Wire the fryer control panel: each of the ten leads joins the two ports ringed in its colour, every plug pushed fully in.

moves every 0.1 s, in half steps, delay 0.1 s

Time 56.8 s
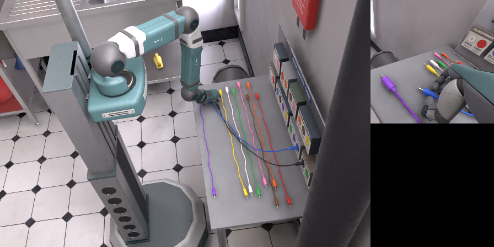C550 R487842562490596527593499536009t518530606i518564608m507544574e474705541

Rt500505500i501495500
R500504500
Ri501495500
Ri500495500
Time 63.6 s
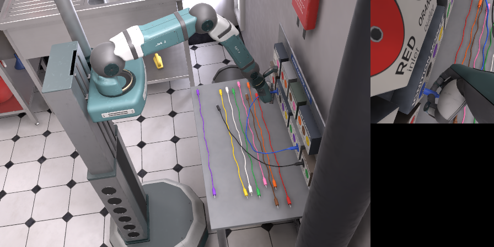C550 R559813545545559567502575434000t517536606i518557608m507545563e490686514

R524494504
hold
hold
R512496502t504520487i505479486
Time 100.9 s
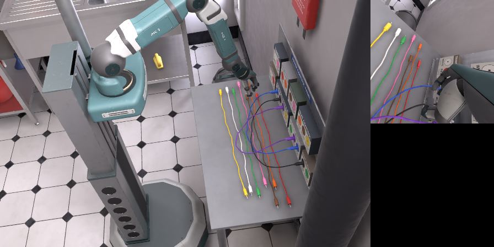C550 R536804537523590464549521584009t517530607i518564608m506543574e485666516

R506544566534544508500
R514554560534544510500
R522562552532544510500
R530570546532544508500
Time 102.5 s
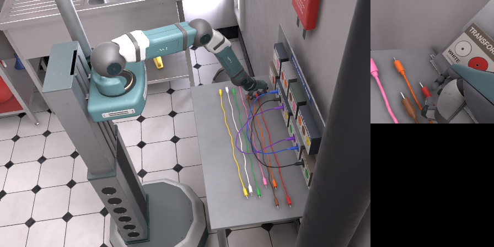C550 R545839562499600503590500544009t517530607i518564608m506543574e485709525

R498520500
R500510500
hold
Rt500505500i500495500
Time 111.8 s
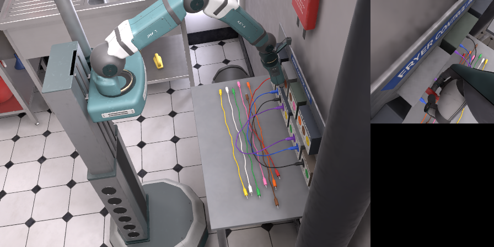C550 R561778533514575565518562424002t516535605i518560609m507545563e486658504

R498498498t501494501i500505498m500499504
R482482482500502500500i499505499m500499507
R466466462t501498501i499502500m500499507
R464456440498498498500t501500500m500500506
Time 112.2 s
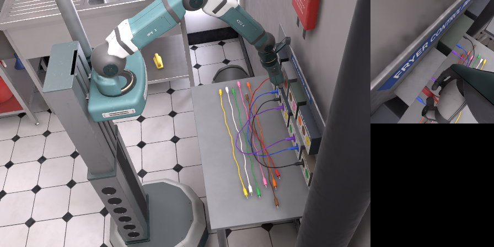C550 R558776530514575565518562424010t516530606i518565607m507543568e485656504

R472456420494488494500i500499500m500500504
R488462400490478490500i500499500m500500503
R498470388486470486500
R500480384484464486500
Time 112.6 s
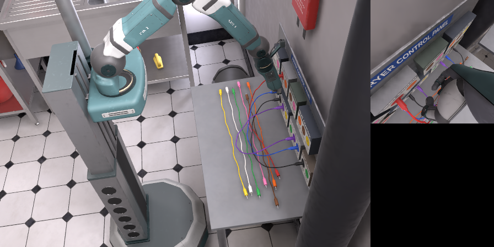C550 R553767508511578561534555424009t517530606i518564608m507543574e478643491

R500488384480460486500
R500500386476458486500
R500514392474456486500
R500528404472456486500
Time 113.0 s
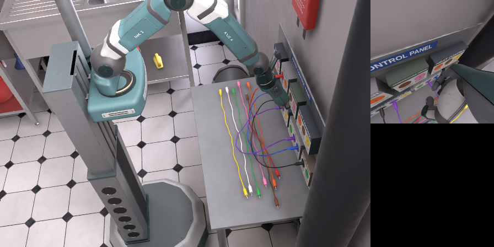C550 R553766487503586551558540429009t517530606i518564608m507543574e477641482

R500538414470456488500
R498548426470456490500
R498558434470456492500
R498568444468458492500
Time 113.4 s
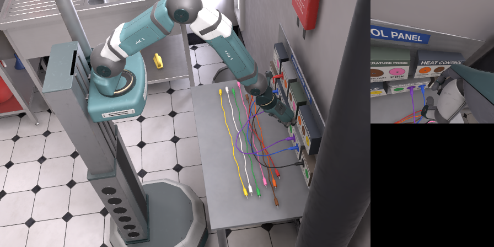C550 R553777467496596528584518449009t517530606i518564608m507543574e482648472

R498576454468458492500
R498584462468458494500
R496592468468458494500
R496600476466458494500
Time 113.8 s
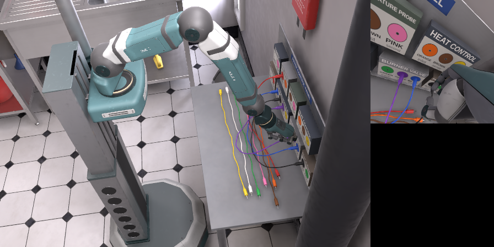C550 R552793458495600506596506473009t517530606i518564608m507543574e487658468

R496606482466458494500
R496612490466458496500
R496614496468460496500
R496598498472466496500
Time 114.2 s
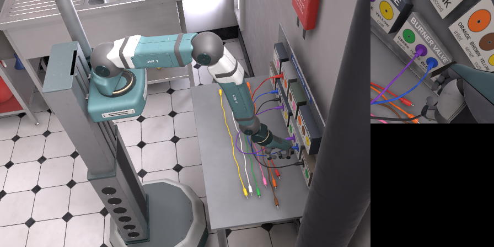C550 R552820454502597477600500507009t517530606i518564608m507543574e494685466

R498574500480476496500
R498540502490488498500
R498512502496496500500
hold
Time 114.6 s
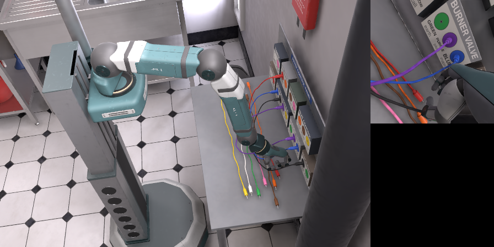C550 R552830453506595469598500519009t517530606i518564608m507543574e495695466

R498500500500500500500
R500502500
R500510500494492504500
R500520502490484508500
R500528502488482508500
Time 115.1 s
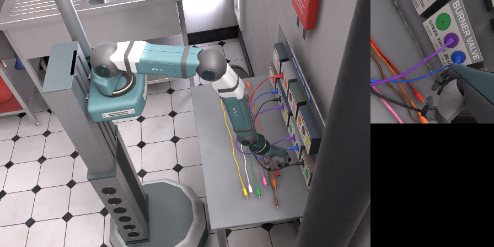C550 R551831454505594467597502523009t517530606i518564608m507543574e495697467

R500530502488482508500
R500530500490486506500
R500526500494492504500
R500522500498496502500
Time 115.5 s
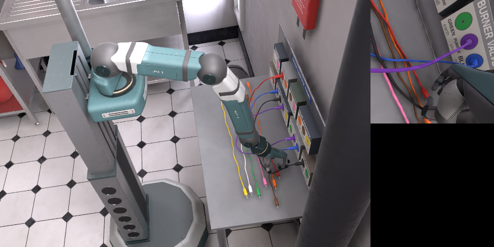C550 R551838454505592460594510533009t517530606i518564608m507543574e495703468

R500520500
hold
hold
Rt501504501i501496501
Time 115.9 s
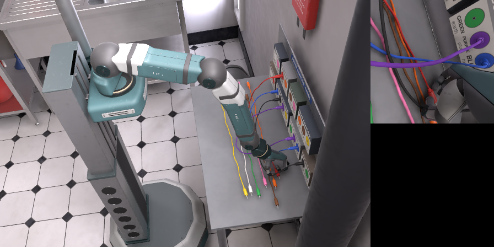C550 R552840454505591460593510534008t517530606i518564607m507543574e494705468

Rt501504500
Rt500504500i500495500
Rt500503500i500495500
R498504498i500495500
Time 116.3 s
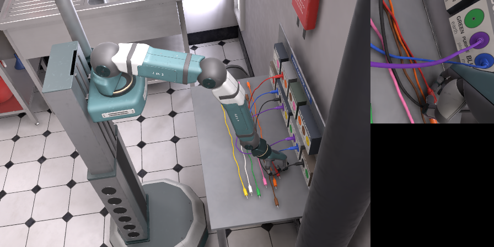C550 R552840454505591460594510534003t517534606i518559608m507543574e494705468

Rt500499499i500498499
Rt501504497i501495497m500500498
Rt501507496i501493496m500500497
Rt501508497i501493497m500500497
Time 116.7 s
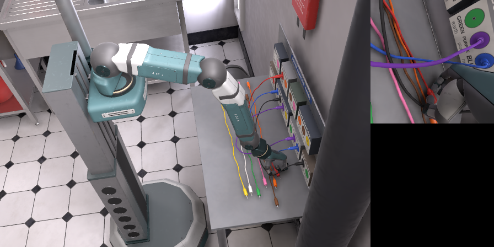C550 R552841454505591460594510534002t517533606i519557607m507543573e494705468

Rt501508496m500500497
Rm500500497
Ri501492497m500500497
Rm500500497
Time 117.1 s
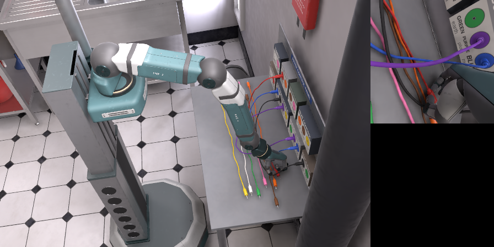C550 R552841454505591460593510534002t517534606i518557607m507543569e494705468

R498498500
R494474504m500500497
R490442506500498500500t501508496i501493496m500500497
R478418504t501507497i501494497
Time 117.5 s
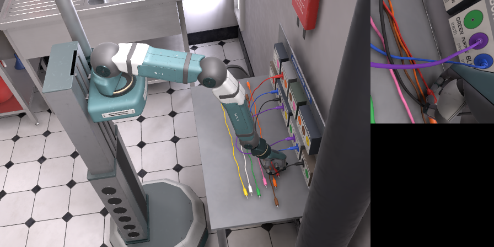C550 R551839454505591460593510534002t517534607i518557608m507543566e495703468

R464408502t501506497m500501498
R454404506500500502500t501507497
R452404520498494504500t501508496i501493496m500501499
R464422556494480508500t501509496i502492496
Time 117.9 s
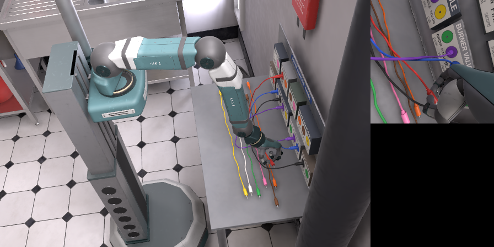C550 R543817456505591459593511535002t517534607i518557608m507544563e493676469

R478446592492466514500
R492468614490460516500
R502480622490456514500
R506488624490454514500
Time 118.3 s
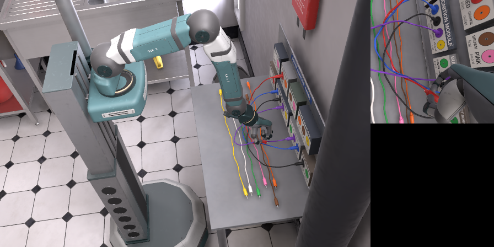C550 R539806473507589456582520553001t518535606i520557608m507545563e492667479

R508494626490454514500
R510498626490456512500
R512500626490456510500
R512500628490456510500t501507497i500493496
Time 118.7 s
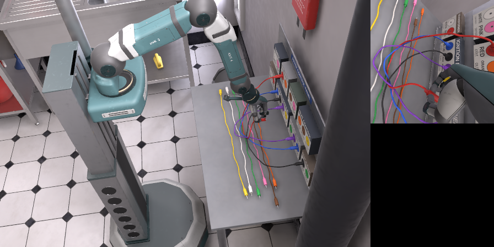C550 R541804499515586452557532575001t518535606i520557608m507545563e490665496

R510502628490458510500t501507496i501492495
R510502626490458510500t501508496i501492495
R510500626490460510500
R510502624490460510500
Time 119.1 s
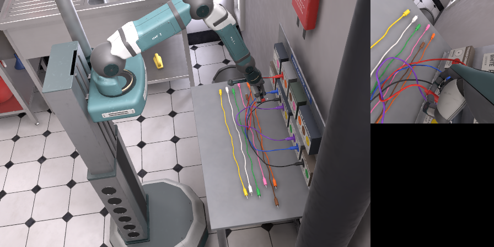C550 R544805526524584451527542586001t518535606i519557608m507545563e488669512

R512506618490462508500
R516516606492466506500t501506497i501494497
R520526592492472506500t500505497
R524538560494482504500t501506497
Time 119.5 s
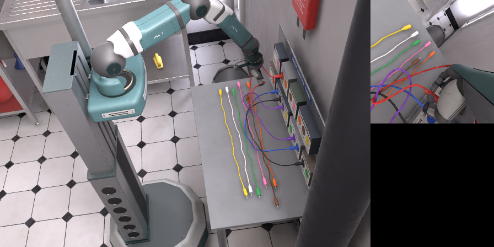C550 R547806551532582453500550587001t518535606i519557608m507545563e485680524

R526544530t501507497i501493496
R518530508i501492496
R510512498t501509496i501491495
R508502492498498500500
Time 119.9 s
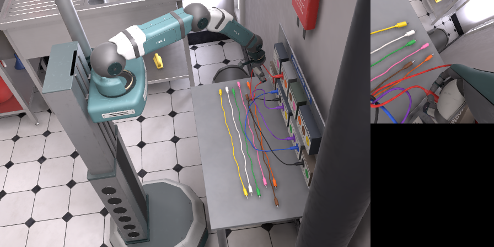C550 R551814561534582454493552585001t518535606i519557608m507545563e484694529

hold
hold
R514502484
hold
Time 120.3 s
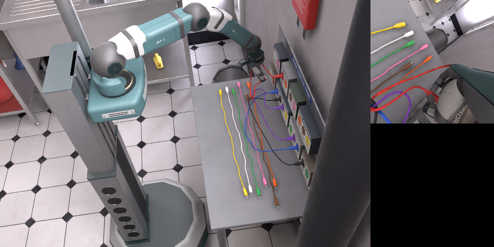C550 R550814562535582454493551586001t518535606i518557608m507545563e483694529

R514502480
hold
hold
R488502476496496502500
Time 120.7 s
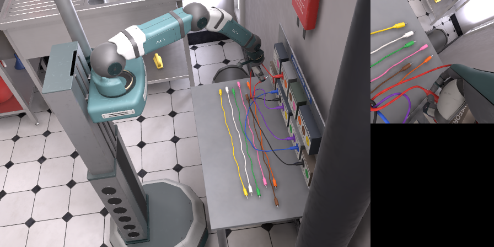C550 R550814562535582454493551586001t518535606i518557608m507545563e483694529

R458502474494490504500
R436506474488482508500
R428512474484472514500
R428518476478462520500
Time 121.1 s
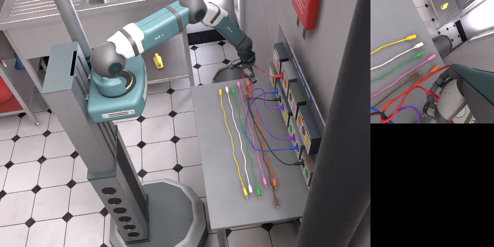C550 R538814561537581455484554583001t518535606i518557608m507545563e482687531

R428524478474454526500
R426526482472450530500
R420528492474448532500
R408530507476448532500
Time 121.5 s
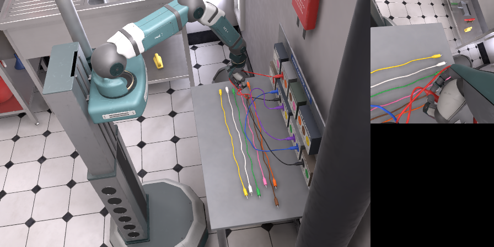C550 R525818555537580453451560564001t518535606i518557608m507545563e480686534

R390532527476450532500
R374532549478450534500
R358534571478450534500
R348536591476452532500
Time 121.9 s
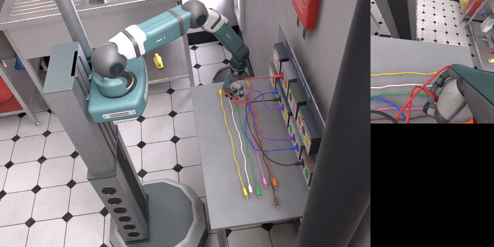C550 R519822545534584458420550534001t518535606i518557608m507545563e482692532

R343536607476456528500
R502496506500508492500 B500500500
R534480506506526476500
R492486538
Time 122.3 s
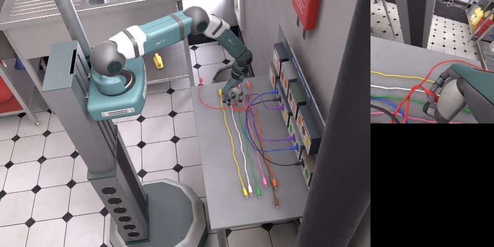C550 R520823538530586459413542526001t518535606i518557608m507545563e484698529

R470502540
hold
Rt500506497i501493496
R496500504500500498500t500504498i501495498
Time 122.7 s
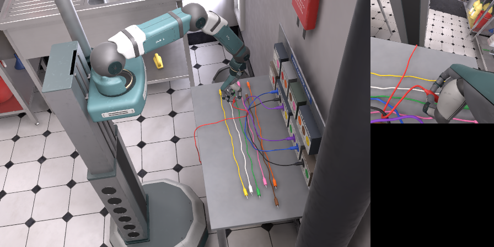C550 R516823544532585459414544525001t518535607i518557608m507545563e482696532

Rm500500501
R498500502
hold
hold
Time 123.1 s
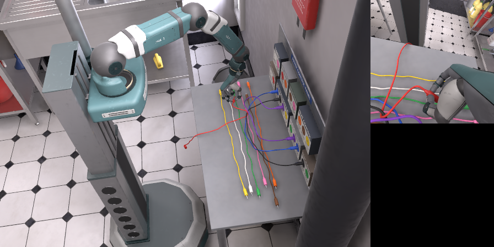C550 R516823544532585459414545525001t518534607i518557609m507545563e482695532

hold
hold
hold
hold
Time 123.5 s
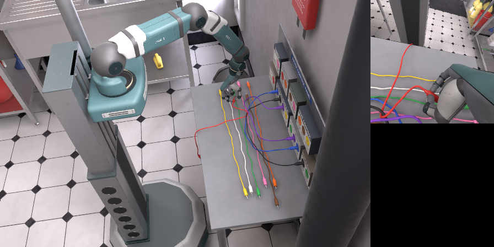C550 R516823544532585459414545525001t518534607i518557609m507545563e482695532

R500500500
hold
hold
hold
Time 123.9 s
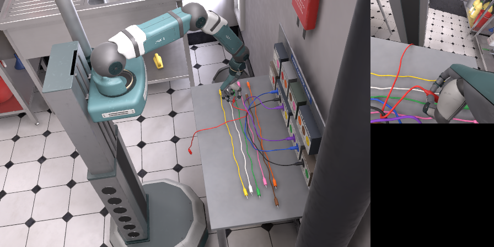C550 R516823544532585459414545525001t518534607i518557609m507545563e482696532

hold
hold
hold
hold
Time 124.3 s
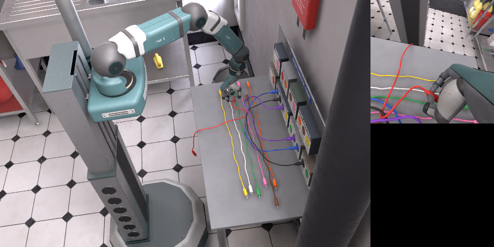C550 R516823544532585459414545525001t518534607i518557609m507545563e482696532

hold
hold
hold
hold
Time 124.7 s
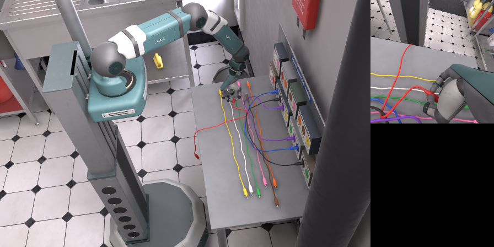C550 R516823544532585459414545525001t518534607i518557609m507545563e482696532

hold
hold
hold
hold
